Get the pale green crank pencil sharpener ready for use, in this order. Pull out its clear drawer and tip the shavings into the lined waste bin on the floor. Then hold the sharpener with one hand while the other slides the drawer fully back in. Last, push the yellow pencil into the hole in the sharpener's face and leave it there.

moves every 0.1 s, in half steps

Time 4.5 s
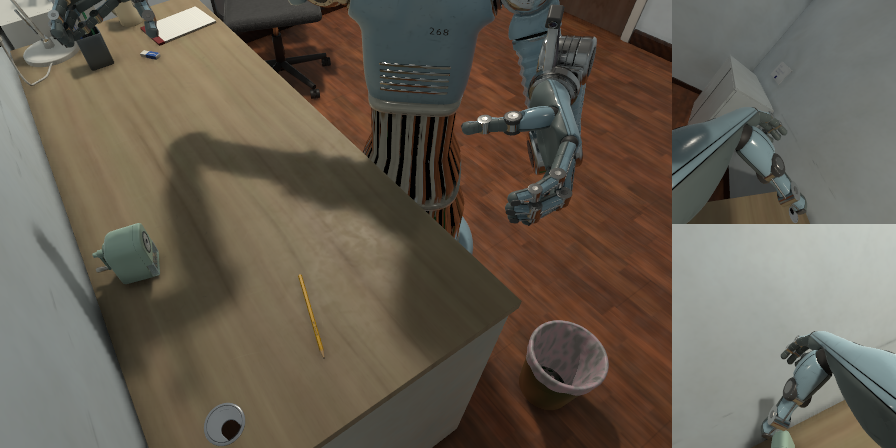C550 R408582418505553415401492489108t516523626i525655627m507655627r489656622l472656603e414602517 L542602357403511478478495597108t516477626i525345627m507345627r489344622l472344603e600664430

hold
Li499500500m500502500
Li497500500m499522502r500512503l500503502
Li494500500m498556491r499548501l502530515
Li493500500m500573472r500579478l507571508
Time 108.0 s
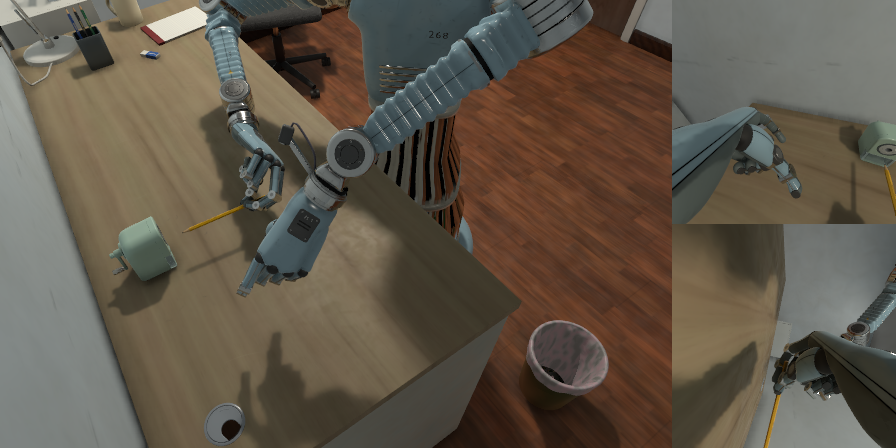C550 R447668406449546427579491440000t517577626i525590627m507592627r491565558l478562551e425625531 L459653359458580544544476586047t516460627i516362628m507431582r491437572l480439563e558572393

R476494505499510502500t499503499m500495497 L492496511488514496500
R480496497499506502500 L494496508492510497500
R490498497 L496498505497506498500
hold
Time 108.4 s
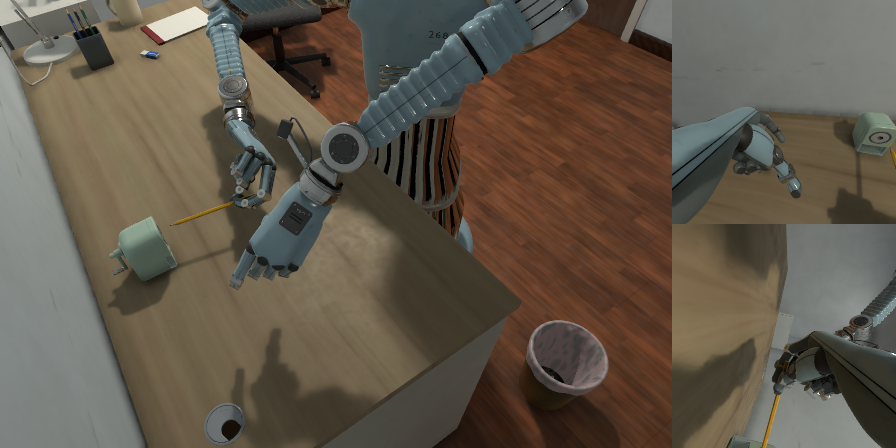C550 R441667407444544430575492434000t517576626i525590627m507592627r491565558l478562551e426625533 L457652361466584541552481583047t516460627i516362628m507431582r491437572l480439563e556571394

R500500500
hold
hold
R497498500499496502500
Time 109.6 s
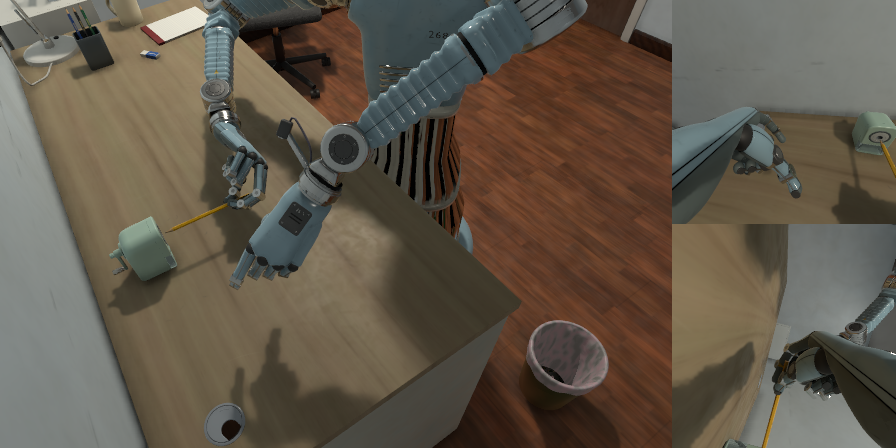C550 R438667406452542423582492444000t517576626i525590627m507592627r491565558l478562551e426627532 L457652361466584541552481583047t516460627i516362628m507431582r491437572l480439563e556571394

hold
R497500500
R492502497
R489500494
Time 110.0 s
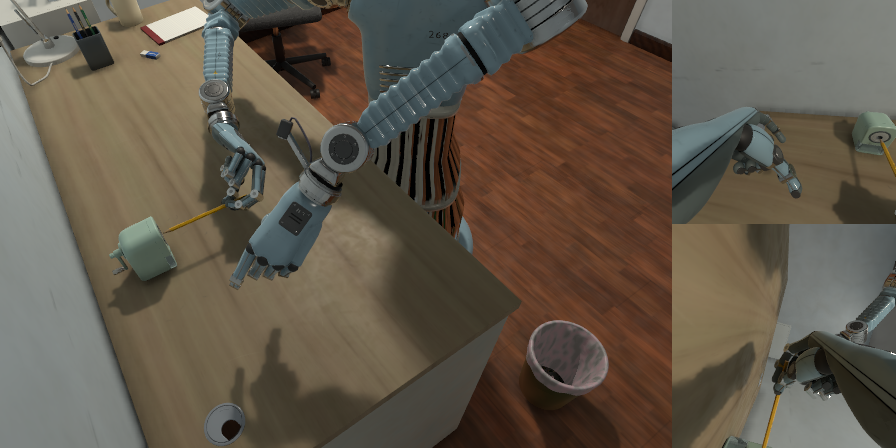C550 R437667406452542423582492444000t517576626i525590627m507592627r491565558l478562551e426627532 L457652361466584541552481583047t516460627i516362628m507431582r491437572l480439563e556571394

R489500494
R489500494
R490500493
hold
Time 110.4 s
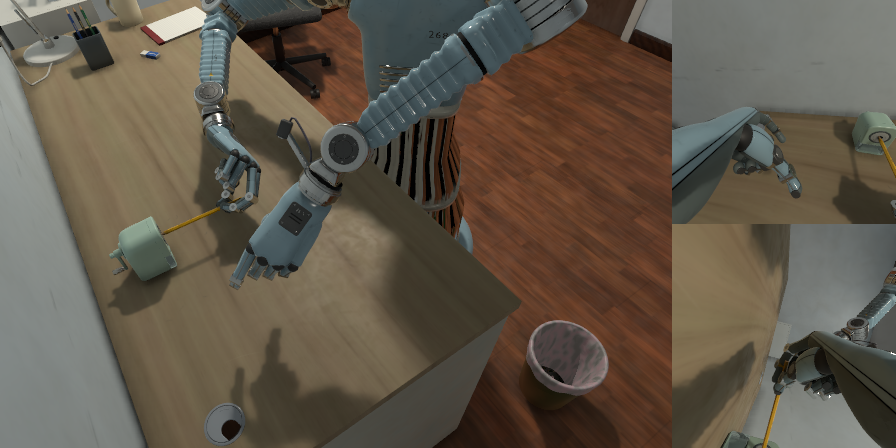C550 R435667404452542423582492444000t517576626i525590627m507592627r491565558l478562551e426627531 L457652361466584541552481583047t516460627i516362628m507431582r491437572l480439563e556571394

R500498500
hold
hold
R489500494
R480498490
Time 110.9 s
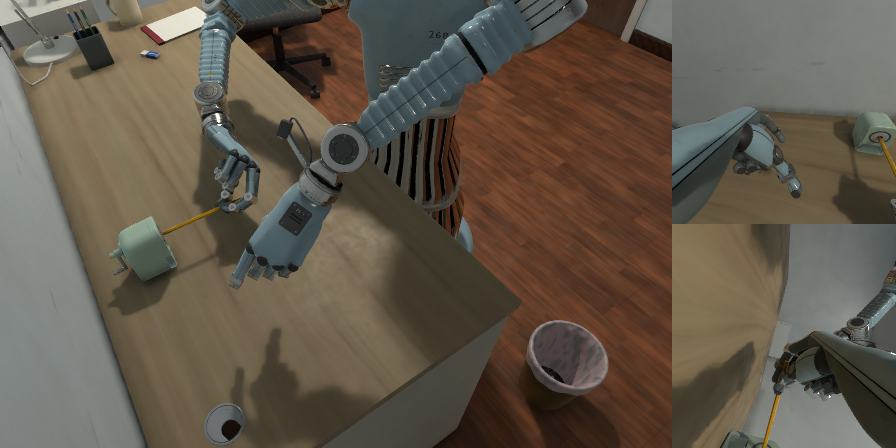C550 R434667404452542423582492444000t517576626i525590627m507592627r491565558l478562551e425627530 L458652361466584541552481583047t516460627i516362628m507431582r491437572l480439563e556571394

R475498486
R476498485501502498500
R478500486
R480500487500500500500
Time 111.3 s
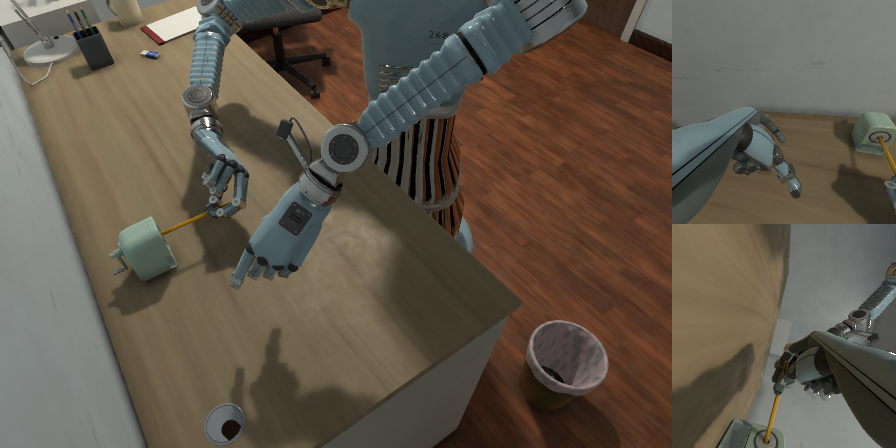C550 R429667401451543424582492443000t517576626i525590627m507592627r491565558l478562551e424628527 L457652361466584541552481583047t516460627i516362628m507431582r491437572l480439563e556571394

R483500490
R488500493
R494498498
hold
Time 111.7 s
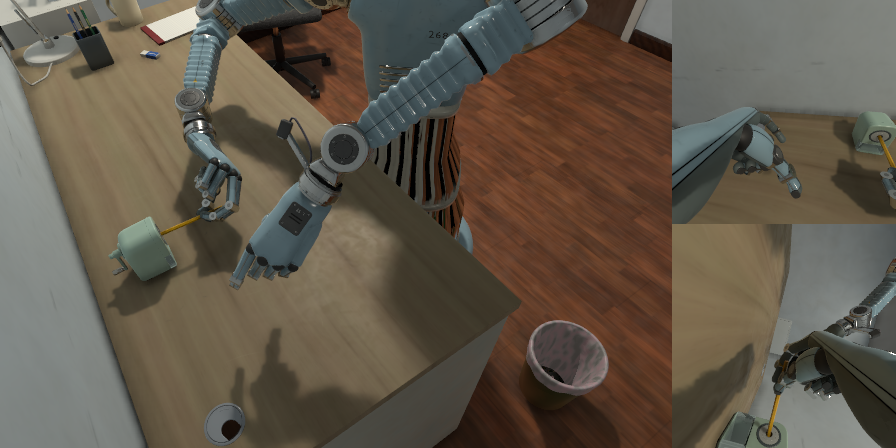C550 R426667399452543424582492444000t517576626i525590627m507592627r491565558l478562551e423628525 L458652361466584541552481583047t516460627i516362628m507431582r491437572l480439563e556571394

hold
hold
R498500499
R497500498
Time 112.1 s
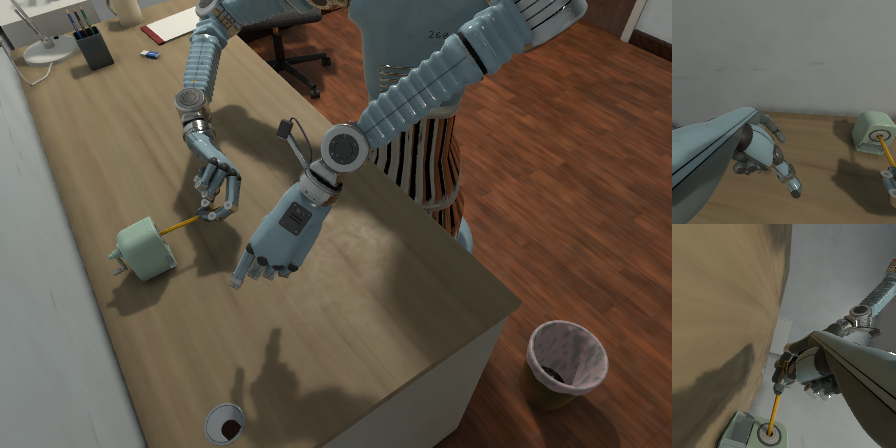C550 R426667399452543424582492443000t517576626i525590627m507592627r491565558l478562551e423628525 L458652361466584541552481583047t516460627i516362628m507431582r491437572l480439563e556571394

R497500498
R497500498
hold
hold
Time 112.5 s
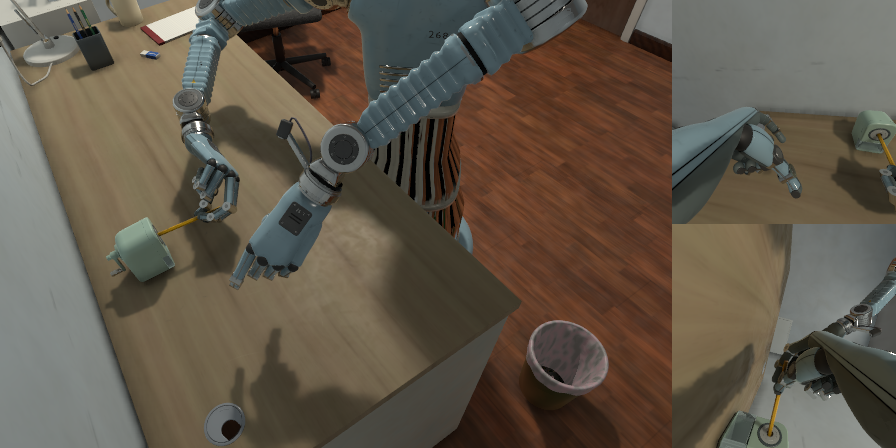C550 R425667399451543424582492443000t517576626i525590627m507592627r491565558l478562551e423628524 L457652361466584541552481583047t516460627i516362628m507431582r491437572l480439563e556571394

hold
hold
hold
hold
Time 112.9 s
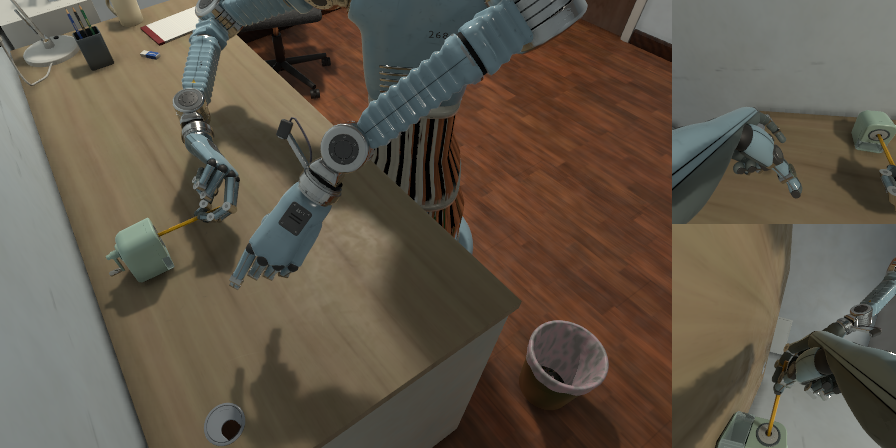C550 R425667399451543424582492443000t517576626i525590627m507592627r491565558l478562551e423628524 L457652361466584541552481583047t516460627i516362628m507431582r491437572l480439563e556571394

R499498502t499501500m499497498
R496500505t500501500i500500499m500499500
R495500506t500498499i500502500m500502500
R494500508t500496499i500504500m500504500
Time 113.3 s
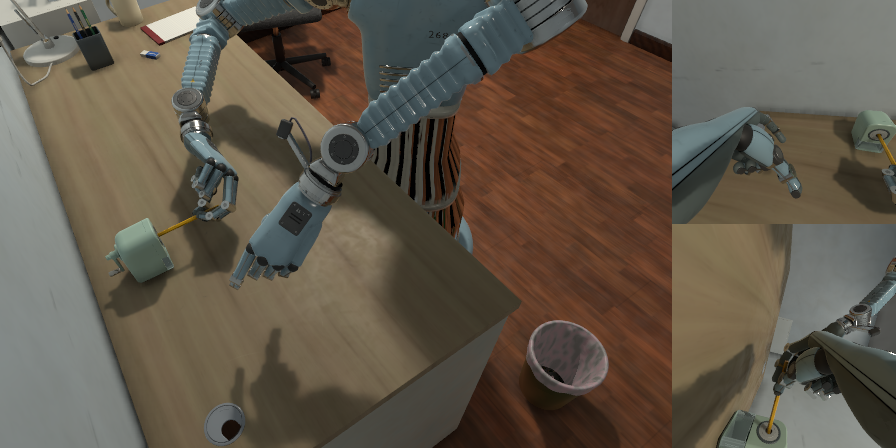C550 R424667400451543424582492443001t517575626i525592627m507593627r491565558l478562551e423628525 L457652361466584541552481583047t516460627i516362628m507431582r491437572l480439563e556571394

R494500508t500491500i500510500m501511499r500499502l500500502
R493500510t500481502i500526500m500521500
R491500508t500485502i500524500m499523499r500499508l501499507
R492500507t499493501i500515500m499514500r500499506l502497506
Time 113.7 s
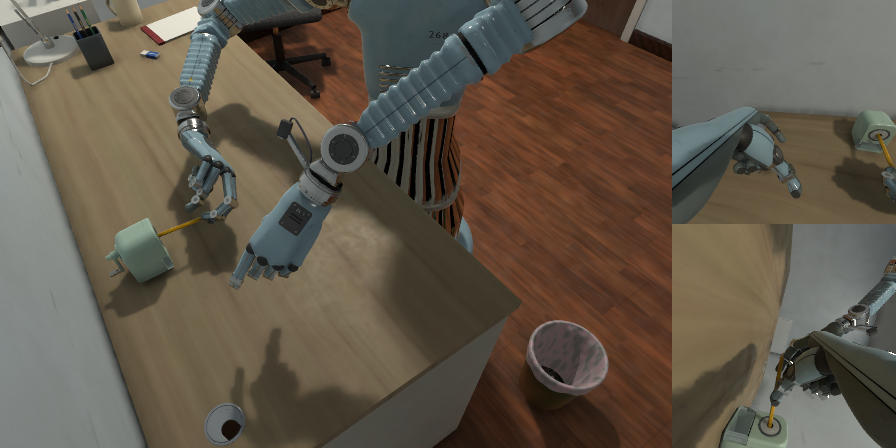C550 R422667401452543424582492443041t517558628i525616627m507616627r491563563l478561556e424628526 L457652361466584541552481583047t516460627i516362628m507431582r491437572l480439563e556571394

R494500508t499502500i500503500m499505500l502499507
R494500508r500498505l501500505
R495500506t500499497m500499500
R498500503t500501498r500499504
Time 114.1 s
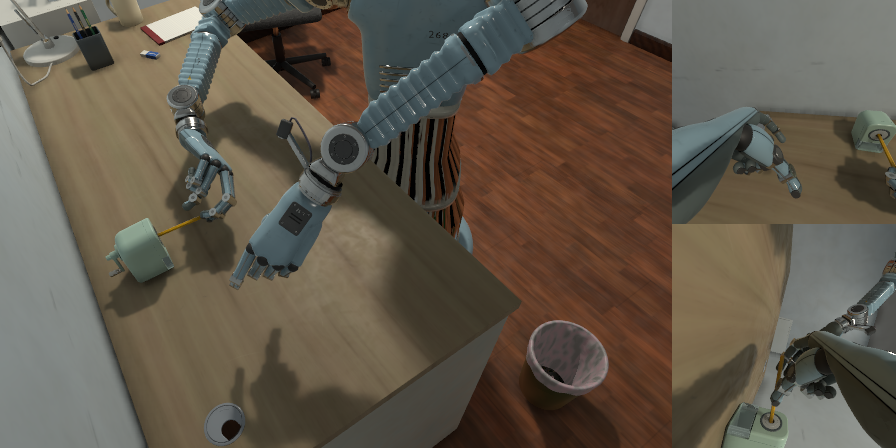C550 R421667403452543424582492443041t516560628i525617627m507618627r491561568l479560562e424629527 L457652361466584541552481583047t516460627i516362628m507431582r491437572l480439563e556571394

R499500502r500501502l501500501
Rt500501500
Rr499501502
hold
R503500500
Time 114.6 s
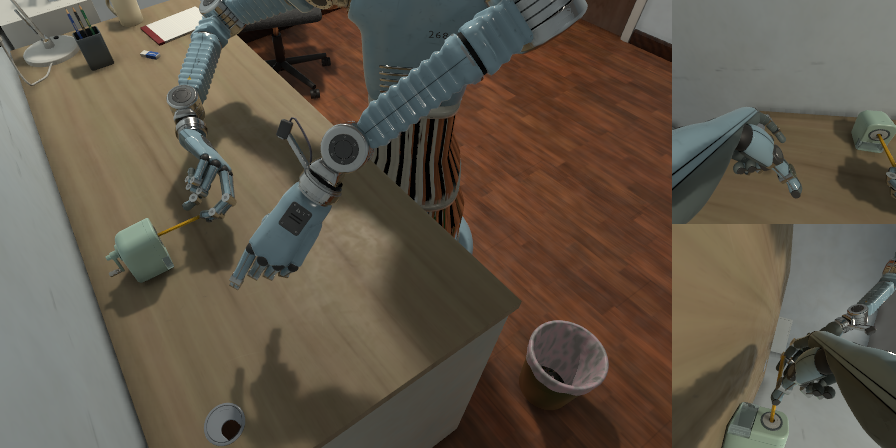C550 R421667403452543424582492443039t516561627i525617627m507617627r491562571l479561563e424629528 L457652361466584541552481583047t516460627i516362628m507431582r491437572l480439563e556571394

R507500490
R513500482r500501500
R522502484
R529502492
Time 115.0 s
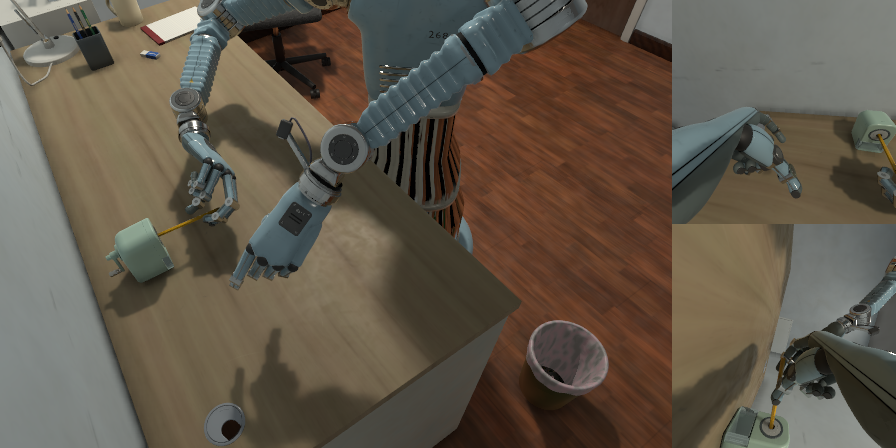C550 R424668400451543424582492443039t516561627i525617627m507617627r491563571l479561563e424629526 L457652361466584541552480583047t516460627i516362628m507431582r491437572l480439563e556571394

R541500509
R551498526
R551490541
R547480551
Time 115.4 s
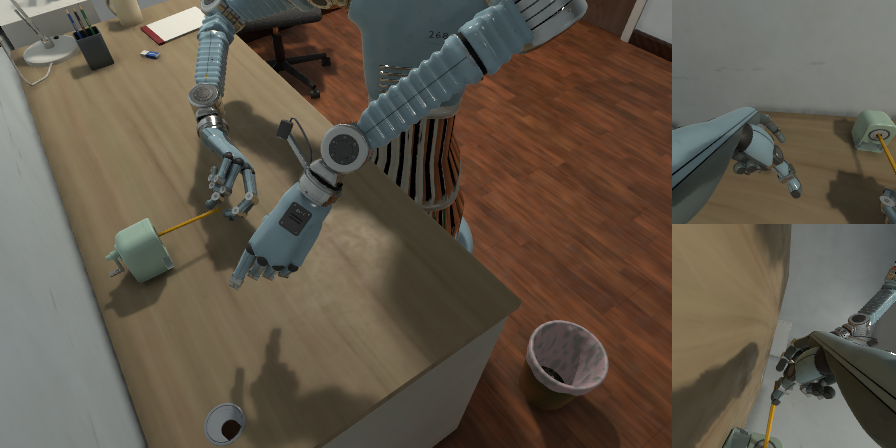C550 R433667405451543424582492443039t516561627i525617627m507617627r491563571l479561563e426627531 L458652361466584541552480583047t516460627i516362628m507431582r491437572l480439563e556571394

R533466555
R518454556
R508458546
R505470534
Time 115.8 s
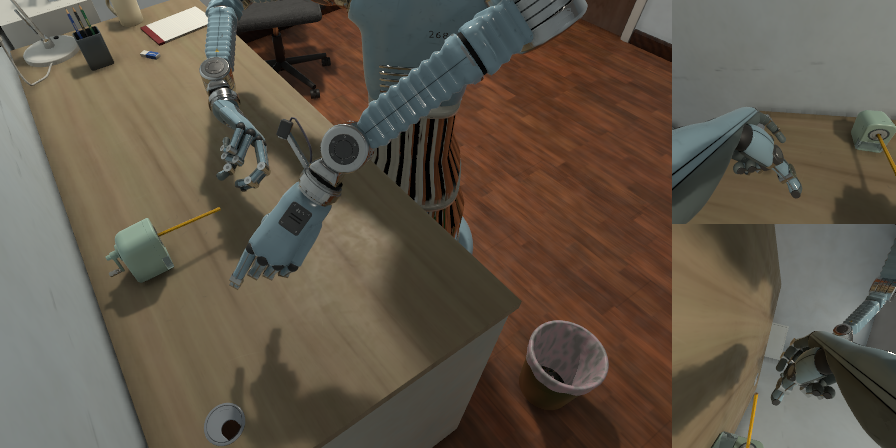C550 R438659416451543424582492443039t516561627i525617627m507617627r491563571l479561563e431619542 L457652361466584541552480583047t516460627i516362628m507431582r491437572l480439563e556571394

R502484517 L501500498
hold
R500498500
hold
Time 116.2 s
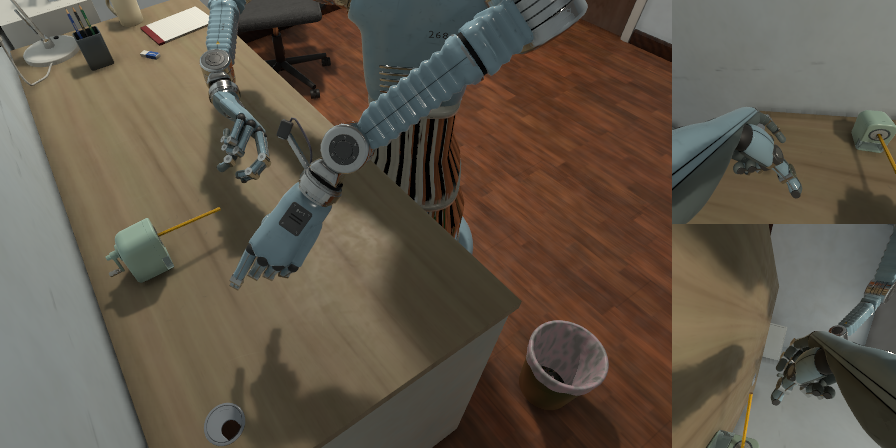C550 R439657418452543424582492443039t516561627i525617627m507617627r491563571l479561563e432617544 L458652361466584541552480583047t516460627i516362628m507431582r491437572l480439563e556571394

hold
hold
hold
hold
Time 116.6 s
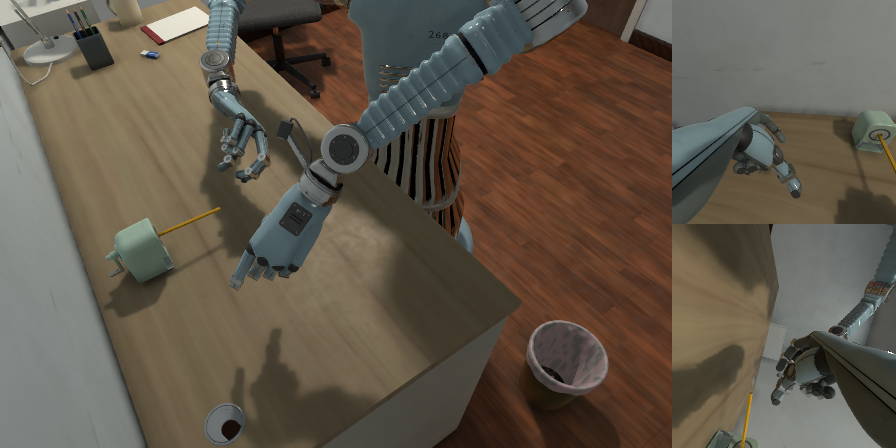C550 R439657418452543424582492443039t516561627i525617627m507617627r491563571l479561563e432617544 L458652361466584541552481583047t516460627i516362628m507431582r491437572l480439563e556571394

hold
hold
hold
hold
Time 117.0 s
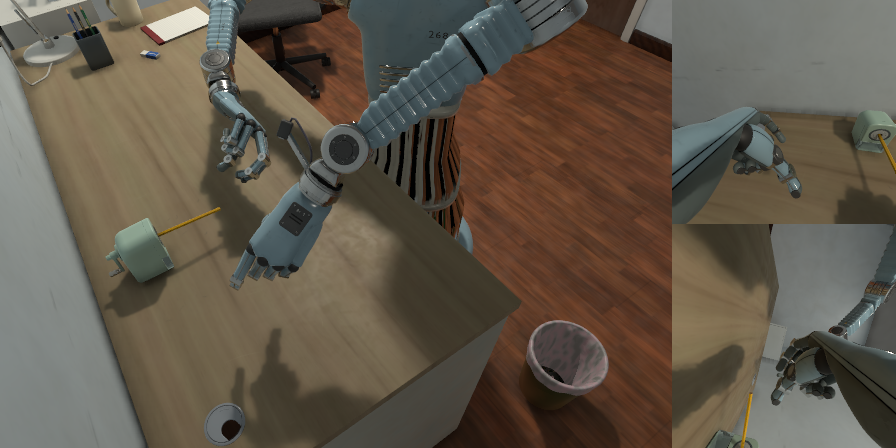C550 R439657418452543424582492443039t516561627i525617627m507617627r491563571l479561563e432617544 L458652361466584541552481583047t516460627i516362628m507431582r491437572l480439563e556571394

done
